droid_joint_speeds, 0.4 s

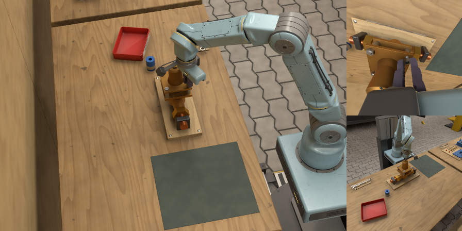R joints 14 19 -17 97 -15 74 100, 486 -219 161, 2 -2 -100, -44 90 -2, 12. Torso joints 427. Base. Camera 693 1013 1480, -8 -64 -77, -98 18 -5

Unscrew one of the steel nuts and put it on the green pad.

[0.21, -0.03, 0.34, 0.02, -0.17, -0.06, -1.70, 0.97, 0.000, 0.000, 0.000, 0.000]
